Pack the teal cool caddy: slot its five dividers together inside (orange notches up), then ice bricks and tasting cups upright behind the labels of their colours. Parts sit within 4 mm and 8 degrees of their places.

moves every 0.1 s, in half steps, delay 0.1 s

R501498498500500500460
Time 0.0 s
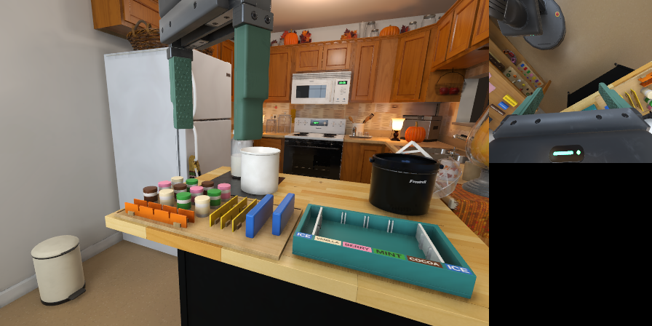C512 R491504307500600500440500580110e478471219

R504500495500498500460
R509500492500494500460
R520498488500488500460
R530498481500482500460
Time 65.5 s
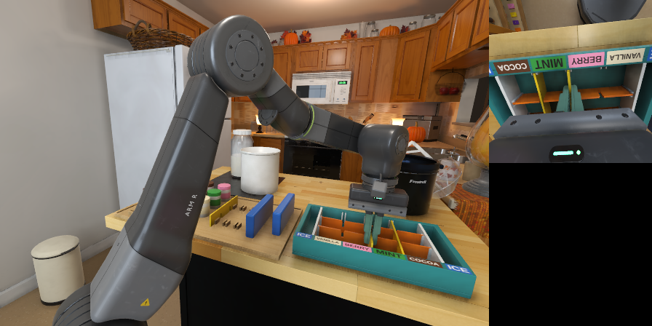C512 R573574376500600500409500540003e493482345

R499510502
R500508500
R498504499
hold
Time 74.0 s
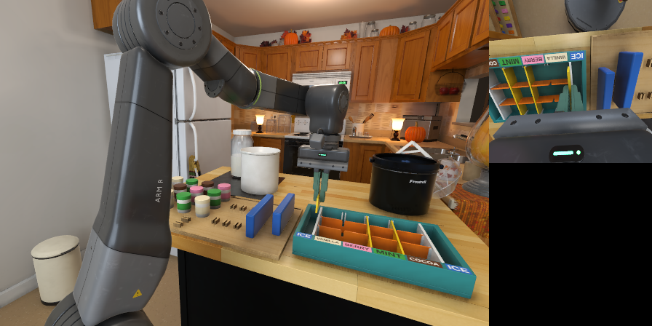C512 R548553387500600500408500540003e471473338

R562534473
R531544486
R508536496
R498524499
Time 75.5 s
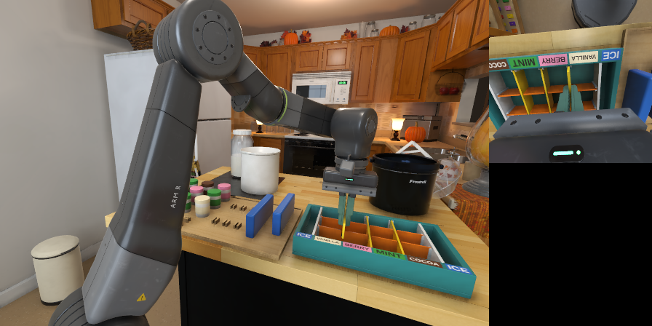C512 R560565383500600500408500540003e482477342

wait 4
R497500500
R497502500
R498506499
R498508499
R498510499
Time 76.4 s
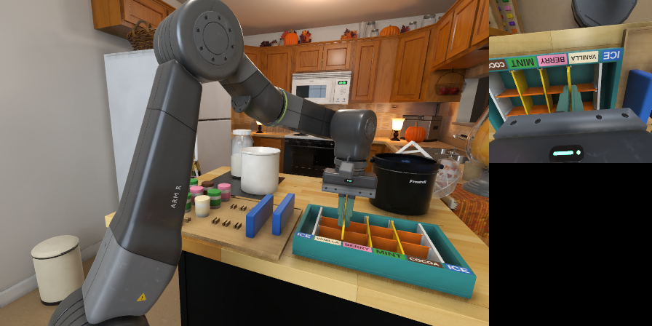C512 R560566383500600500408500540003e482477343

R498510499
R498508499
R498506499
hold
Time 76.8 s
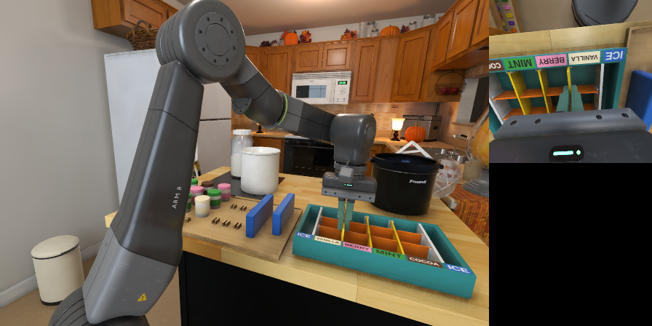C512 R560569383500600500408500540003e482477343

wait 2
R498500499
R498506499
R498510499
R498510499
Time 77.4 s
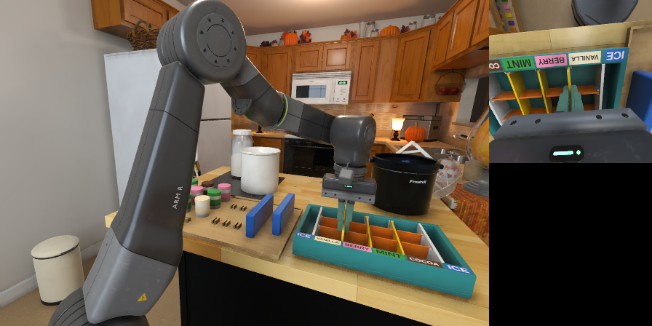C512 R560569383500600500408500540003e483477343

R498510499
R498510499
R498510499
R498510499
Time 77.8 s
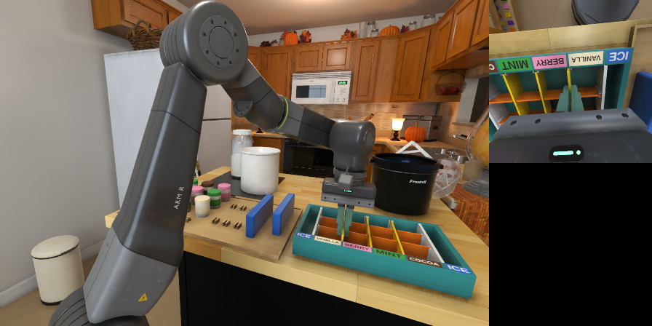C512 R560572383500600500408500540003e483478344

R498510499
R497510500
R496508499
R497508498
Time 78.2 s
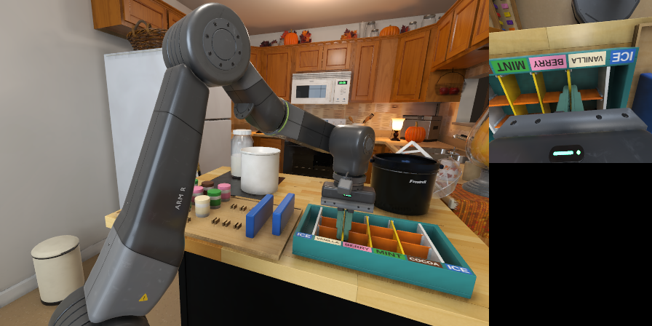C512 R560575383500600500408500540003e484478345

R498506499
hold
hold
hold
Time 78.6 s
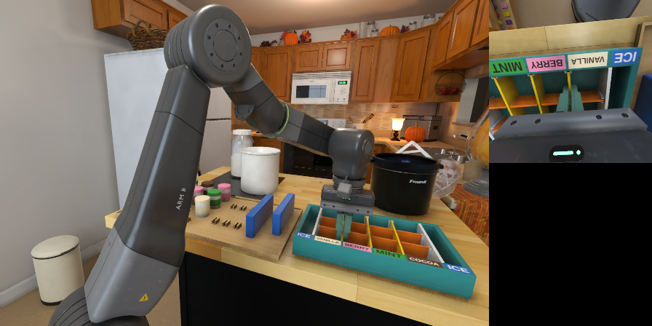C512 R560576383500600500408500540003e485478345

R498500499500500500519
hold
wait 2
R498498499
hold
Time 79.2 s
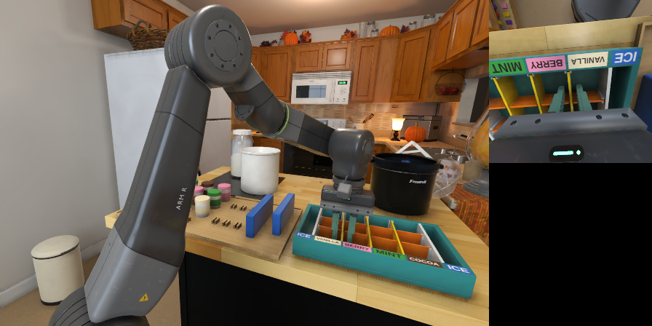C512 R560576383500600500408500540022e485478345

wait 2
R498486499
R498470499
R498446499
R493428502502500501516
R475424519
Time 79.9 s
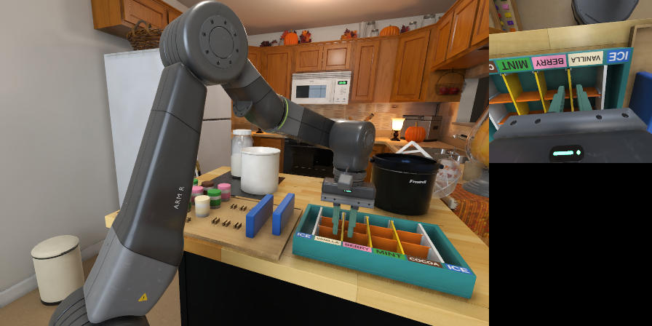C512 R560570383500600500408500540022e483477343

R452432539
R433454556
R421474565
R417488570
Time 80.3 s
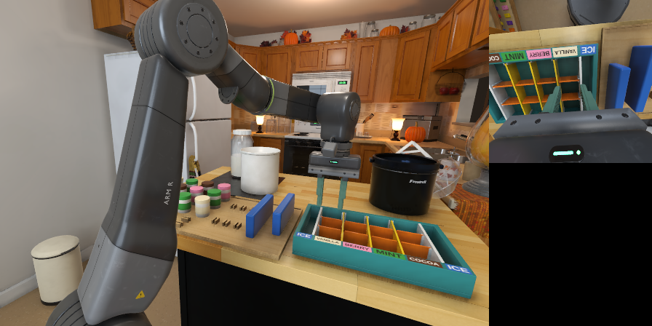C512 R551556391500600501408500540038e475475342

R417494570
R426504562500500500500
R438514550
R462520532
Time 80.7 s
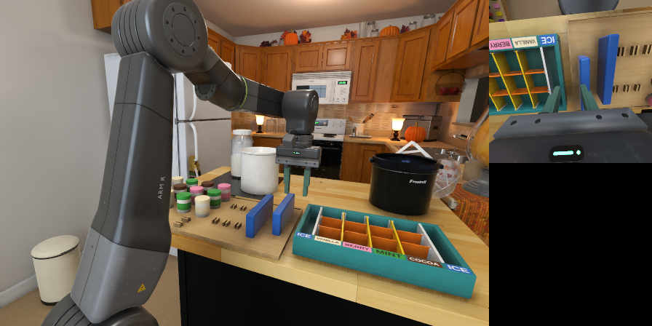C512 R531555407501600500408501540038e467474344

R483520515
R493512502
R498504499
hold
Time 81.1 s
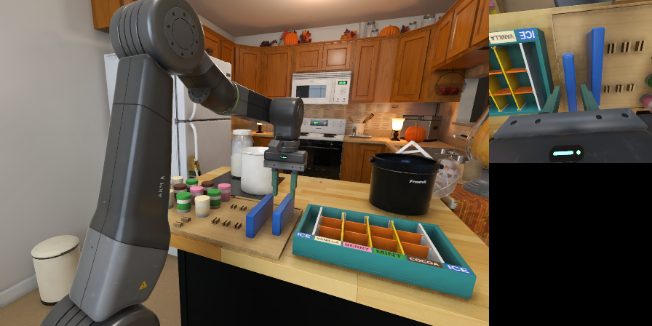C512 R528559411500600500408500540038e467474345

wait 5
R500500497
hold
hold
hold
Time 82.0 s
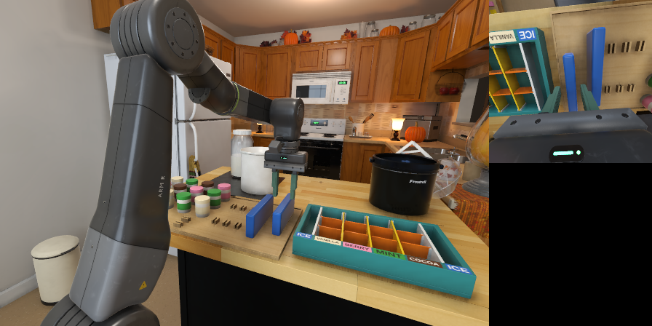C512 R528559411500600500408500540038e467474345

R502508501
R500520503
R500536503
R500544503
R500538500
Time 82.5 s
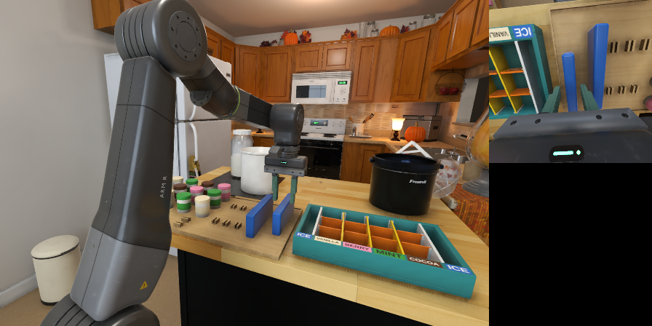C512 R528564412500600500408500540038e468475347

R498524499
R498512499
hold
hold
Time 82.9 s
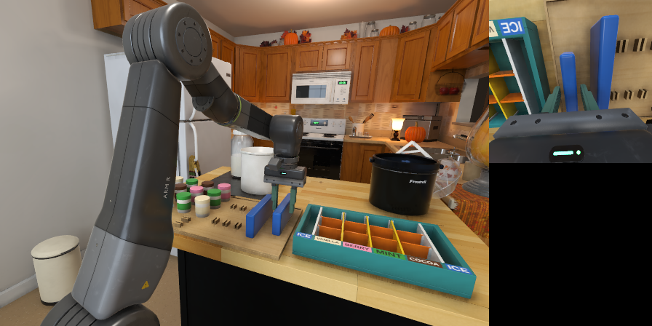C512 R528570412500600500408500540038e470476349

R500498497500500500478
hold
hold
hold
hold
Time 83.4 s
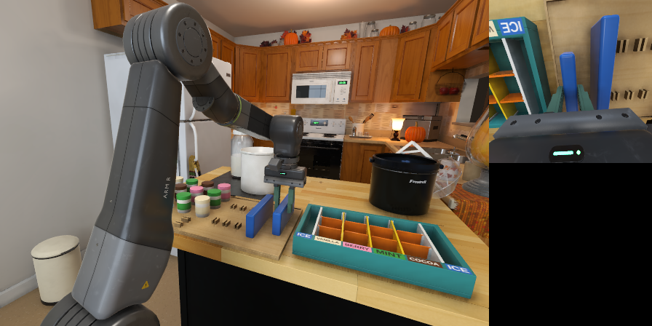C512 R528570412500600500408500540024e470476349

hold
hold
R498498499500500500490
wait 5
R500486497
R500470497
R498446499
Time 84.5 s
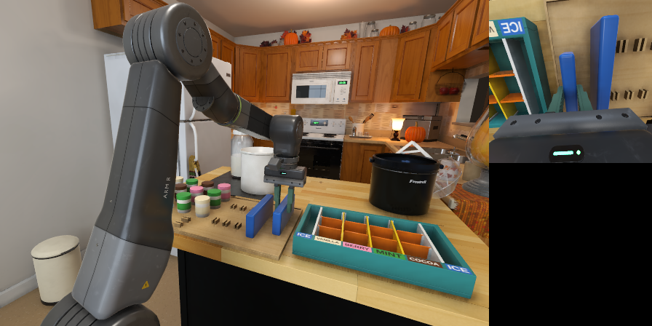C512 R528569412500600500408500540024e470476349

R500426497
R512412491
R526412483
R556438468
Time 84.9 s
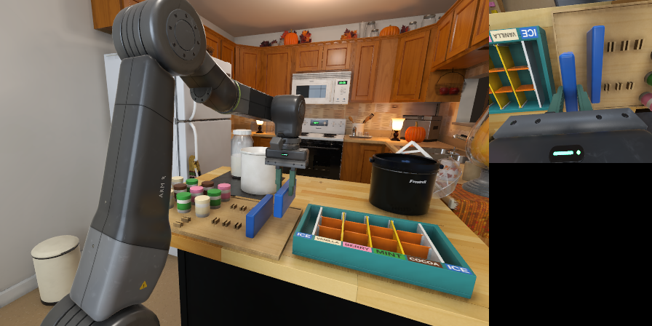C512 R529554411500600500408500540024e468474345

R581466455
R594486449
R594494449
R594498449
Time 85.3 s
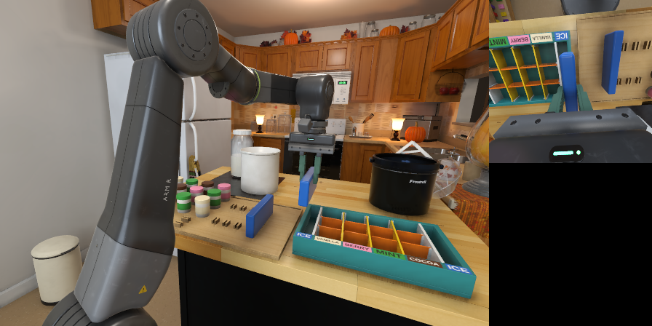C512 R545546403500600500408500540024e474475345

R594498449
R594498449
R592498448
R592496448
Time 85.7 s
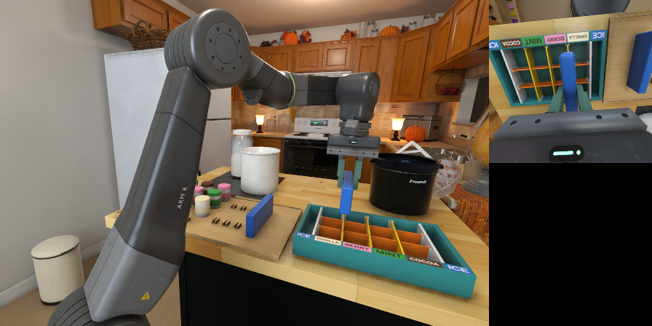C512 R569546390500600500408500540024e489481347

R594496449
R594498449
R592500448
R591506449501500498500
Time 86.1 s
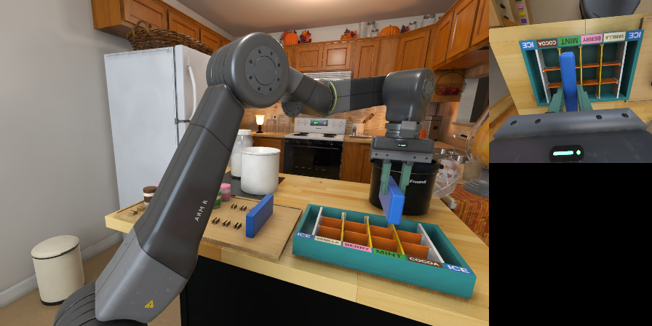C512 R588546380500600500408500540024e501487348

R587514454
R566532465
R539548477
R516542490
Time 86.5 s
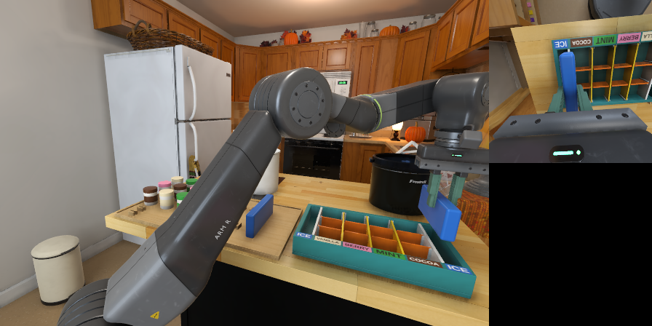C512 R607550370500600500408500540024e517497348

R501526498
R496510502
hold
hold
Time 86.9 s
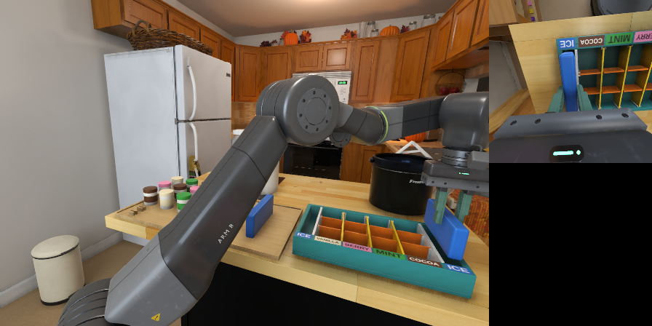C512 R609557369500600500408500540024e518499347

hold
hold
hold
R496496502
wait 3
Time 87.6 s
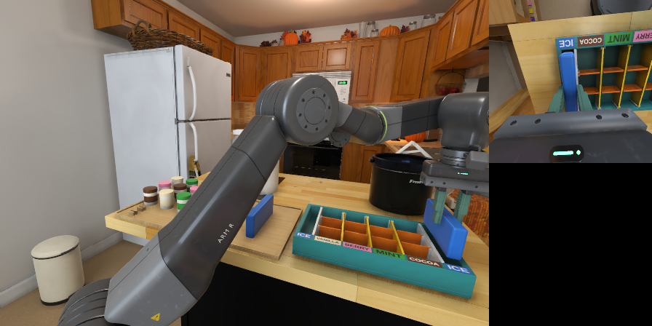C512 R609557369500600500408500540024e518499348

R497510498
R497524498
R497538500
R497544500
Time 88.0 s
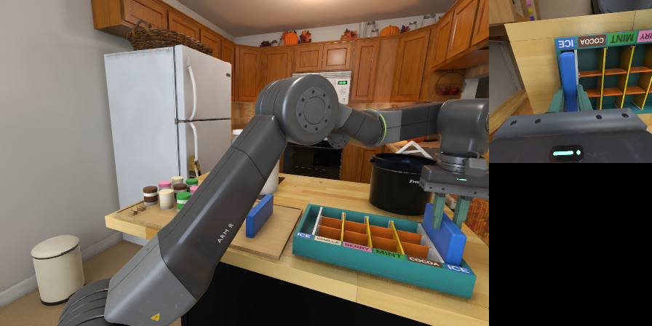C512 R609561369500600500408500540024e518498347

R497538500
R497524500500500500510
R497510500
hold
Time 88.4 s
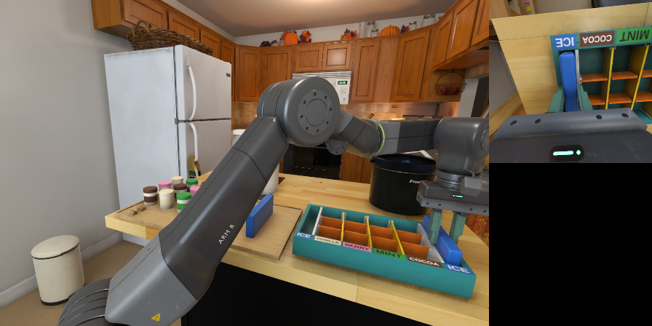C512 R609569369500600500408500540024e519499348

hold
hold
hold
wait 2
R498486499
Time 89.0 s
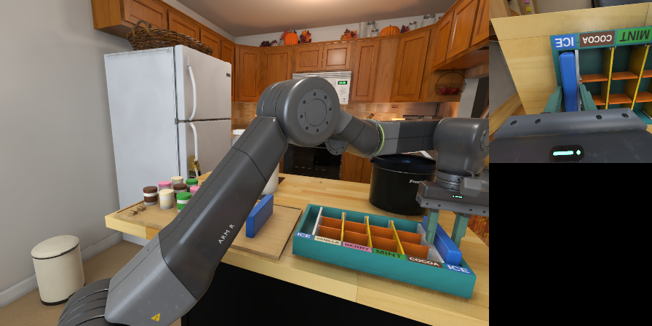C512 R609569369500600500408500540034e519499348

R496472499
R489452501
R478438508500500500504
R447448519
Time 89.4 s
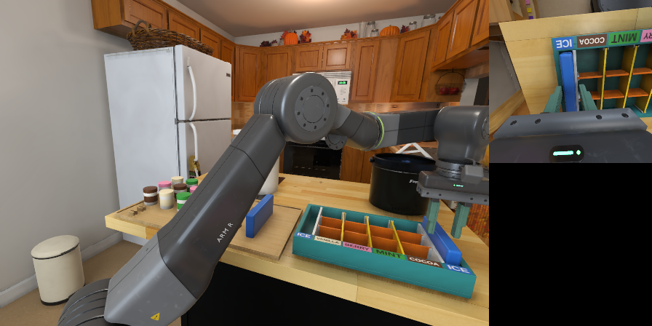C512 R607561369500600500408500540034e518498347

R417466531
R401478539
R398488539
R399494538
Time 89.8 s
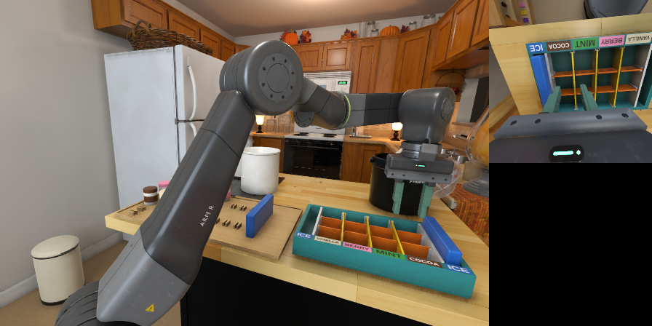C512 R587555378500600500408500540038e500485346

R399496538
R399496538
R399496538
R400496536
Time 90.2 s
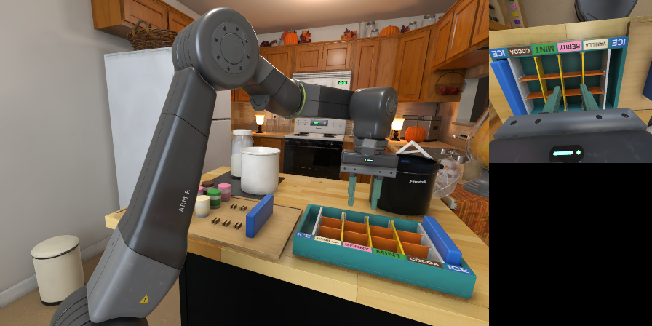C512 R564554386500600500408500540038e484478344

R400496536
R399496538
R399496538
R400496536
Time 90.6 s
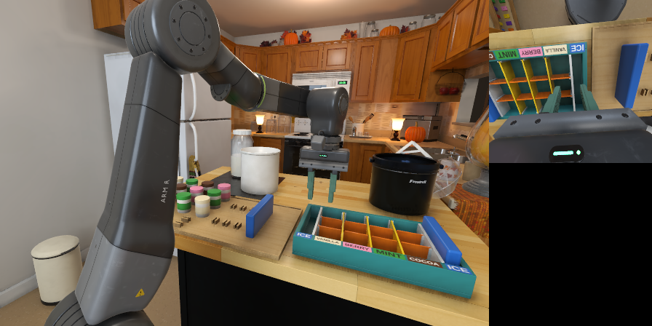C512 R542554395500600500408500540038e470473340

R400496536
R400498536
R403502536
R414512532
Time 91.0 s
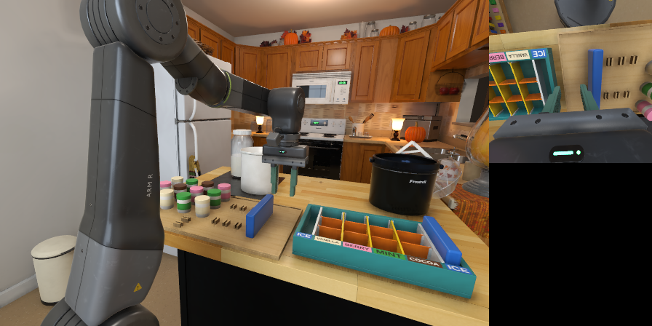C512 R520554403501600500408500540038e461471336

R431520527
R458522515
R481520505
R494512501
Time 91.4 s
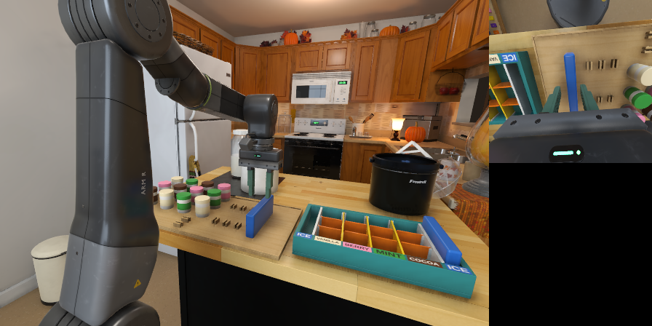C512 R510558407500600500408500540038e458471336

hold
hold
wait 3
R502500497
hold
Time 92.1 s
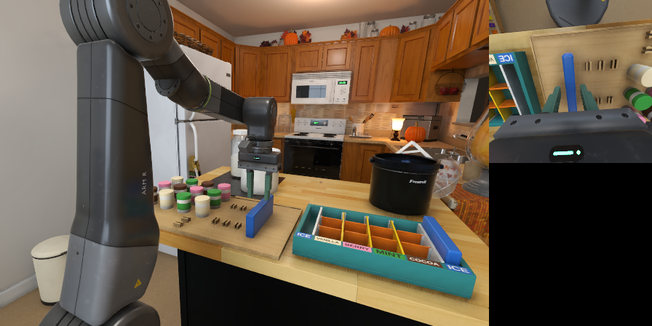C512 R510559407500600500408500540038e459471336

R501500498
hold
hold
R499508502
R499520504
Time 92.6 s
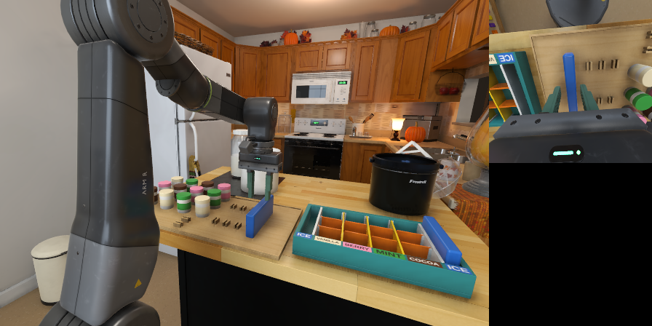C512 R510560408500600500408500540038e459471336

R500536503
R500546503
R500540500
R498524499
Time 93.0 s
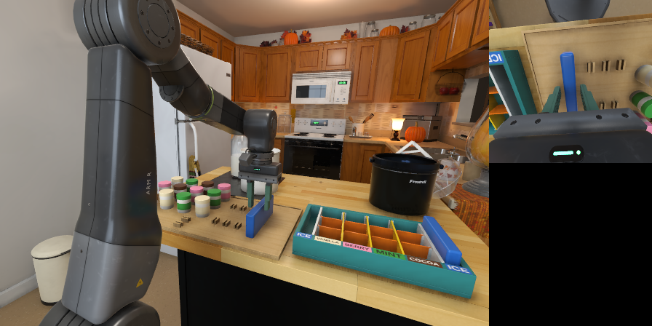C512 R510569409500600500408500540038e460472340

R500510497
hold
hold
R498498499500500500478
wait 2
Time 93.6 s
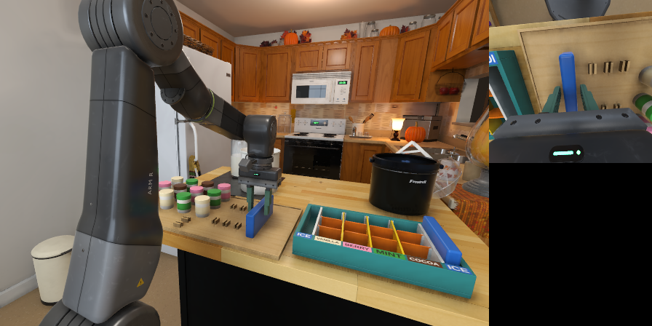C512 R510570408500600500408500540038e461472341

hold
hold
hold
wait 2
R500490500
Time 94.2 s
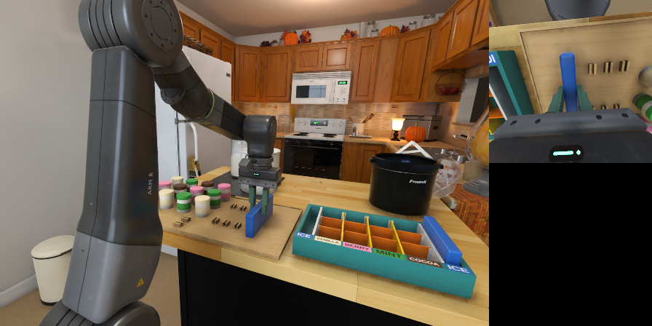C512 R510570408500600500408500540024e461472341

R500476500
R500454497
R504434495
R523428490
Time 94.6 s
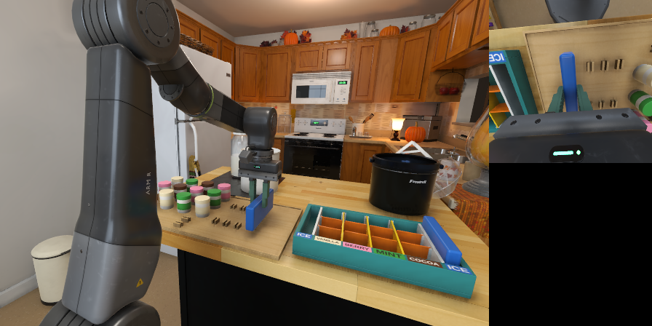C512 R510563408500600500408500540024e460472339

R544434483
R570454476
R588478470
R594496467
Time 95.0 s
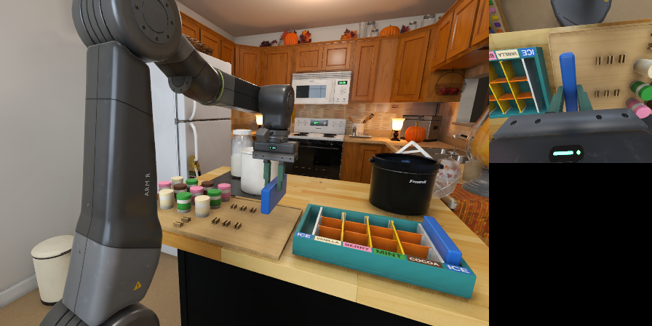C512 R525551404499600500408499540024e463472338

R592504468
R578514472
R560522479
R535524487
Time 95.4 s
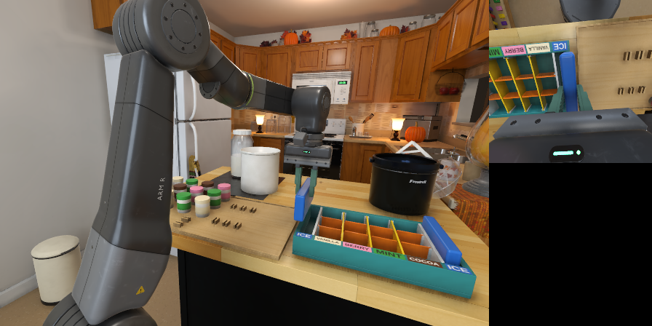C512 R541554398499600500408499540024e470474341

R512518494
R500510497
R498500499501500498500
hold
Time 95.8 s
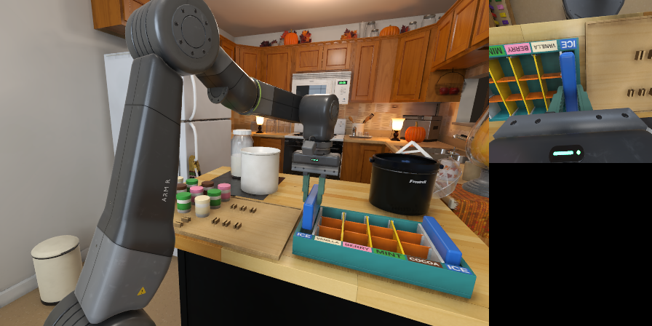C512 R544557397500600500408500540024e473475343

hold
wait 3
R496498499
hold
hold
